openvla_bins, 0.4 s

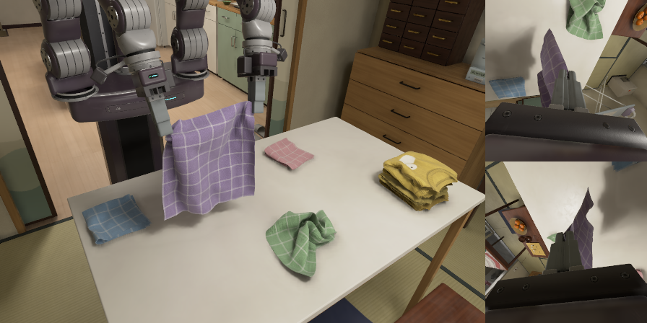R -163 -67 684, 22 93 30, -45 -17 88, 3. L 32 -127 786, -1 98 18, 55 16 -82, 2. Base. Camera 1420, 4 -83 -56

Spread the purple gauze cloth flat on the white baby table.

135 142 114 131 124 118 16 140 138 120 123 132 131 8 128 128 128
